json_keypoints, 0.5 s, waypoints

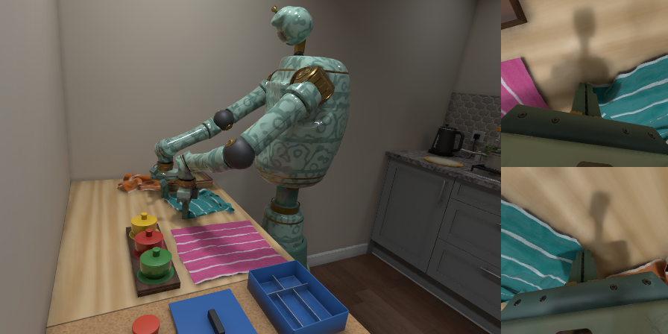R 521 -84 13, 0 0 -100, 98 -19 0, 2. L 417 106 13, 0 -1 -100, -11 -99 1, 2. Base. Camera 351 1169 537, -15 -95 -28, -99 12 10
{"right": {"points": [520.6, -83.6, 133.3, 510.2, -81.9, 13.2, 531.9, -86.0, 13.3]}, "left": {"points": [417.2, 107.7, 133.1, 415.8, 95.5, 13.3, 418.1, 117.1, 13.0]}, "base": [0.0, 0.0, 0.000]}

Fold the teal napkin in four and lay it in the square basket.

{"right": {"points": [520.4, -83.7, 150.2, 507.7, -82.1, 30.2, 532.4, -86.2, 30.2]}, "left": {"points": [417.4, 111.0, 149.2, 415.0, 100.9, 29.2, 418.8, 120.5, 29.1]}}
